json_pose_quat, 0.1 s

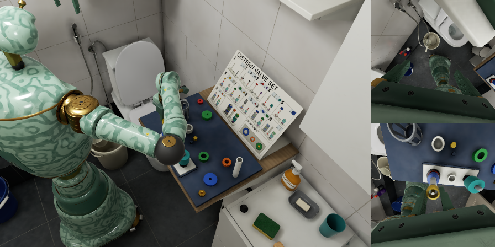R 294 -387 167, -8 5 -100, -18 -98 -3, 31. L 477 246 392, 0 0 -100, 0 -100 0, 110. Base. Camera -319 -826 1115, 53 30 -79, 50 -87 1
{"right": {"position": [0.294, -0.387, 0.167], "rotation": [0.020, -0.995, 0.087, 0.040], "gripper": 0.031}, "left": {"position": [0.477, 0.246, 0.392], "rotation": [0.001, 1.000, 0.000, 0.002], "gripper": 0.110}, "base": [0.000, 0.000, 0.000]}

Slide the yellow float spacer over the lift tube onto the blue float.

{"right": {"position": [0.297, -0.388, 0.153], "rotation": [0.039, -0.992, 0.087, 0.081], "gripper": 0.026}, "left": {"position": [0.478, 0.246, 0.392]}, "base": [0.000, 0.000, 0.001]}
